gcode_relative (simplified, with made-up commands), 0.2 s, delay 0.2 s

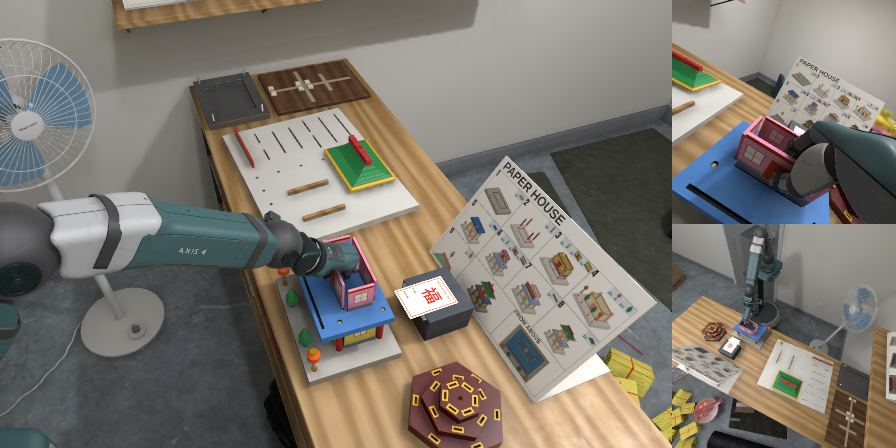R 285 -618 166, 25 0 -97, -2 -100 -1, 2, tips 15 38 125, 24 55 126, 6 55 126. Base. Camera -286 -426 928, 66 -23 -72, -31 -95 1

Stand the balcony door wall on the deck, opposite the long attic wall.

G91 G1 X-0.3 Y0.6 Z-2.6 A0.0 B0.0 C0.0 S0.3
